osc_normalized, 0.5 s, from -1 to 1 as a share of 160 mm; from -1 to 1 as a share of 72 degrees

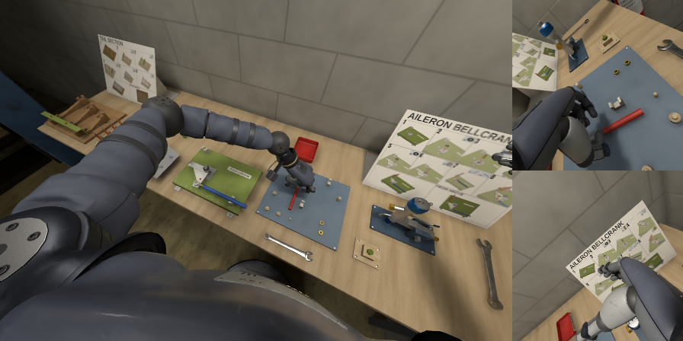R 462 -384 359, 58 69 -43, 63 -72 -29, 96, tips 15 -12 123, 21 106 124, 4 106 125, -13 107 122, -28 104 102. L 455 -42 38, 0 0 -100, 10 99 0, 13, tips 17 -27 106, 17 -66 108, 6 -44 74, -10 -40 66, -21 -39 59. Base. Head 17 56. Camera 119 20 612, 54 16 -83, 29 -96 0

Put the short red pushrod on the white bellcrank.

[0.000, 0.000, 0.000, 0.000, 0.000, 0.000, -1.00, 0.000, 0.000, 0.000, 0.000, 0.000, 0.000, 0.000, 0.000, 0.000, 0.000, 0.000, 0.000, 0.000, 0.000, 0.000, -0.009, 0.000, -0.183, 0.000, 0.000, 0.000, 0.74, 0.000, 0.000, 0.000, 0.000, 0.000, 0.000, 0.000, 0.000, 0.000, 0.000, 0.000, 0.000, 0.000, 0.000, 0.000, 0.000, 0.000, 0.000, 0.000, 0.000]
